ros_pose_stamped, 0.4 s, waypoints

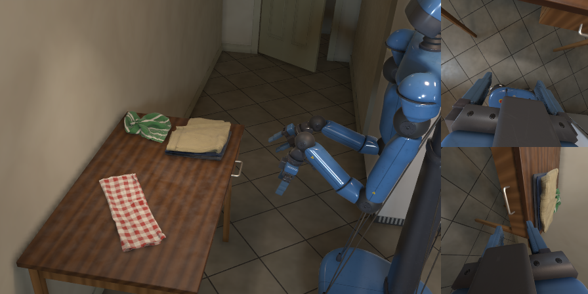R 534 -216 869, 79 0 -61, 61 0 79, 50. L 476 100 884, 31 0 -95, 0 -100 0, 94. Base. Camera 437 1669 2041, 15 -83 -54, -98 -20 3
right_pose: {position: {x: 0.5340, y: -0.2164, z: 0.8686}, orientation: {x: 0.634, y: 0.636, z: 0.312, w: 0.310}}
right_gripper: {position: 0.0504}
left_pose: {position: {x: 0.4763, y: 0.1001, z: 0.8836}, orientation: {x: 0.988, y: 0.001, z: 0.157, w: 0.001}}
left_gripper: {position: 0.0938}
base: {forward: 0.0000, left: 0.0000, turn_left: 0.000}

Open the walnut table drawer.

right_pose: {position: {x: 0.6300, y: -0.2021, z: 0.7432}, orientation: {x: 0.599, y: 0.614, z: 0.370, w: 0.357}}
left_pose: {position: {x: 0.4766, y: 0.1000, z: 0.8768}, orientation: {x: 0.987, y: 0.001, z: 0.158, w: 0.001}}
